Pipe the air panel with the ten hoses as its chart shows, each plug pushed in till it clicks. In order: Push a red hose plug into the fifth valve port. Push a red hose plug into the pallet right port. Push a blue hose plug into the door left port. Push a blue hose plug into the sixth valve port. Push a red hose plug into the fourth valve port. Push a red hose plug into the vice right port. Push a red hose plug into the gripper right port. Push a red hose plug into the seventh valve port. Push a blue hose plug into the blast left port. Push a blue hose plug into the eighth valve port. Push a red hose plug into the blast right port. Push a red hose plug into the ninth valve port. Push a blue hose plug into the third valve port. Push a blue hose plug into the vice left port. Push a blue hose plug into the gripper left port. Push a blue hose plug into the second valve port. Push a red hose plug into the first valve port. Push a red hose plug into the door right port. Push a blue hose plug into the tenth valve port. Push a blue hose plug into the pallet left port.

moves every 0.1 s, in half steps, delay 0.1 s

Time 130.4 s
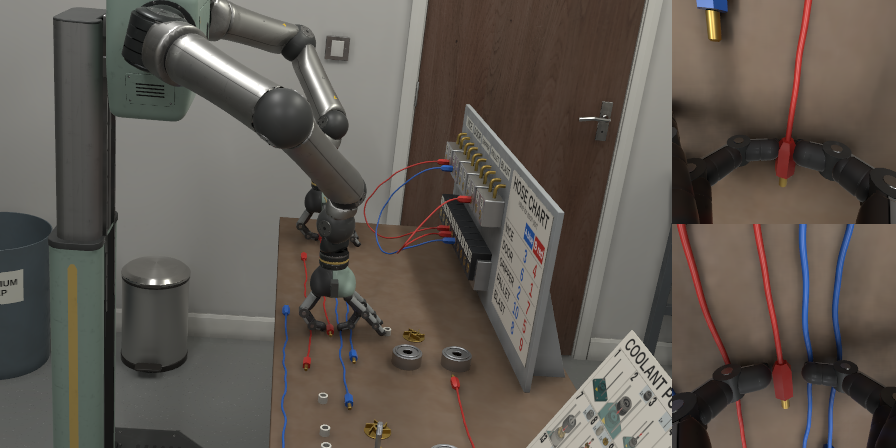C520 R518704653504600499600496507021t500482629i523602629m500521629r477603629e487582604 L511703780506600502400507493008t500515627i523407637m500490630r477409638e481586833

R497504499
Rt500503500
hold
hold
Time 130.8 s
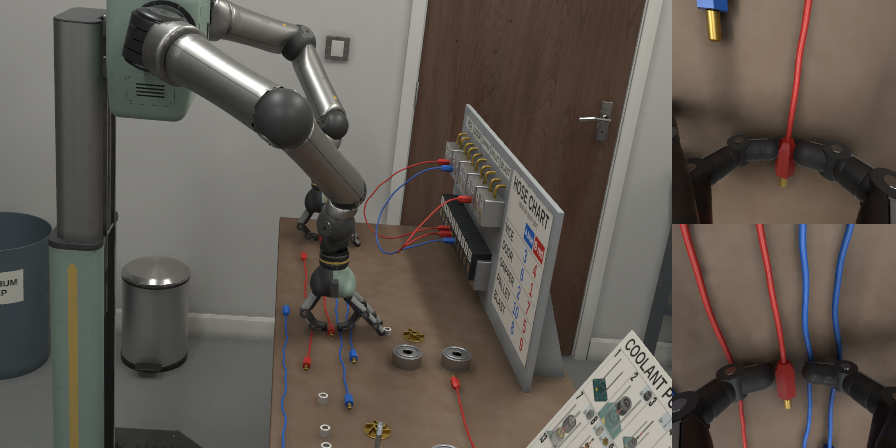C520 R518704653504600499600496507019t500484629i523602629m500521629r477603629e487582604 L511703780506600502400507493008t500515627i523407637m500490630r477409638e481585833

Rt500502500
Rt500502500
Rt500503500
hold
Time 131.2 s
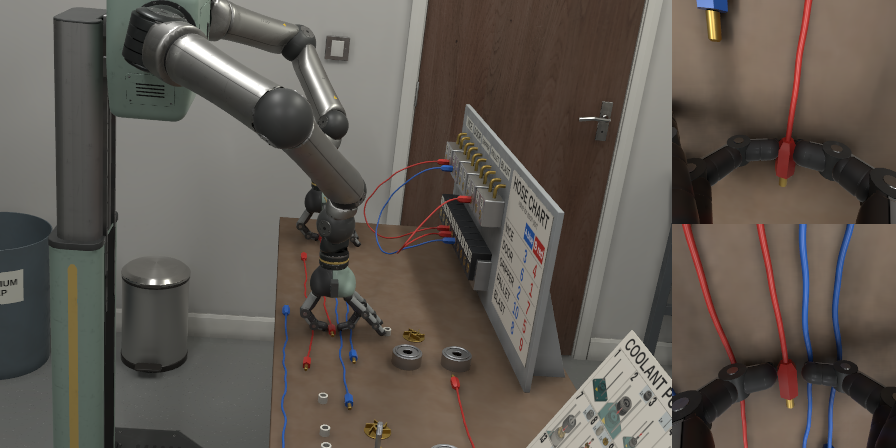C520 R518704653504600499600496507017t500486629i523602629m500521629r477603629e487582604 L511703780506600502400507493008t500515627i523407637m500490630r477409638e481585833

hold
Rt500502500
hold
Rt500502500
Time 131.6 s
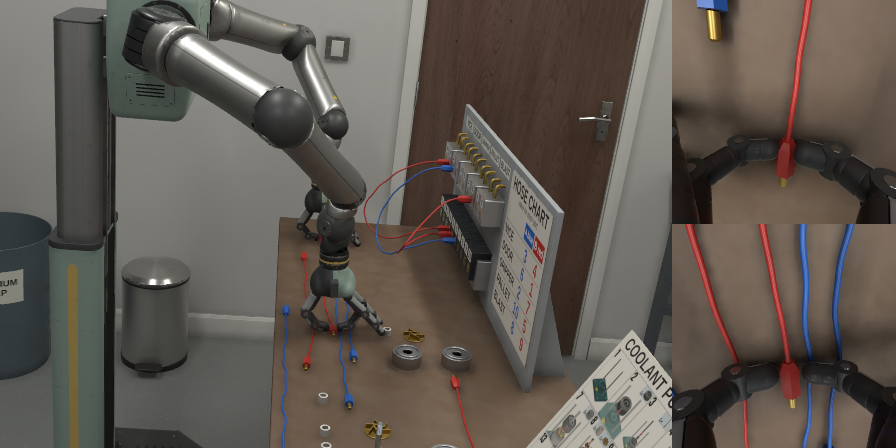C520 R518704653504600499600496507016t500487629i523602629m500521629r477603629e487582604 L511703780506600502400507493008t500515627i523407637m500490630r477409638e481585833

Rt500502500
Rt500502500
Rt500502500
Rt500502500
Rt500502500
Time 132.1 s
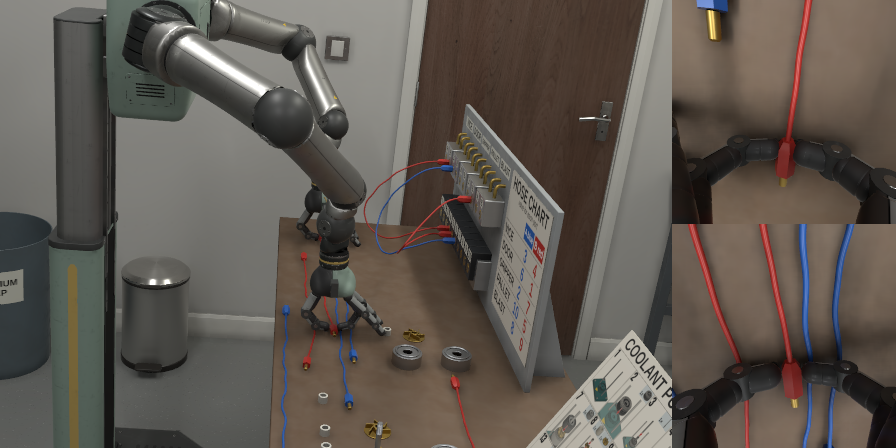C520 R518704653504600499600496507014t500490629i523602629m500521629r477603629e487582604 L511703780506600502400507493008t500515627i523407637m500490630r477409638e481585833

R497506499t500502500
Rt500499499m500498500r500499501
Rt500506495i500496503m500487495r500495504
Rt500512491i500494505m500478488r500494505
Rt500511493i500494505m500481491r500494505
Rt500509495i500494505m500486494r500494505
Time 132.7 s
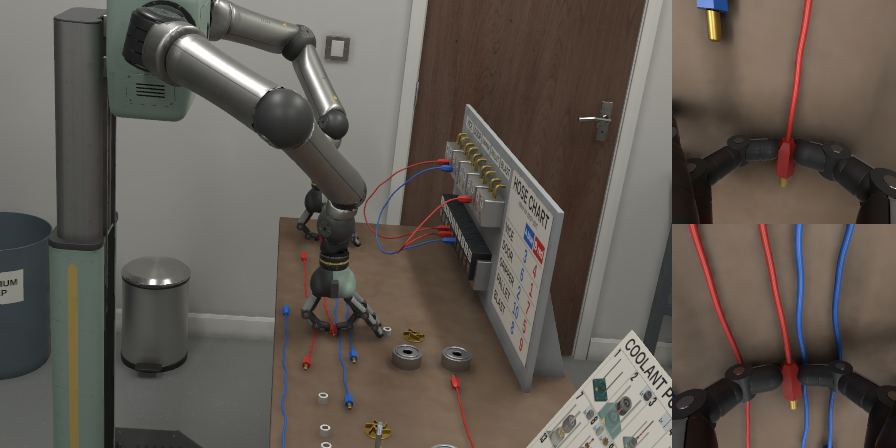C520 R518704653504600499600496507009t500490627i523598633m500517627r477598633e487583604 L511703780506600502400507493008t500515627i523407637m500490630r477409638e481585833

R497504499i500494505r500494505
R497506499t500508496i500493505m500488496r500493505
Rt500506498i500495504m500492498r500495504
Rt500503499i500498502m500495500r500497502
